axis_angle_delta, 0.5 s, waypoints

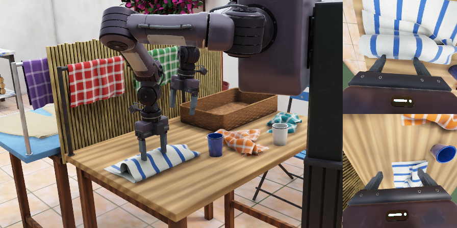R 448 -144 158, 12 10 -99, -95 31 -9, 98. L 430 102 68, 0 0 -100, -31 -95 0, 77. Camera -248 1131 583, 48 -83 -29, -87 -49 -5

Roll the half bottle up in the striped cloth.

right position: 0.0 0.0 0.0
left position: 2.7 -0.9 -0.3; rotation: -0.89 -0.06 -0.44 0.2
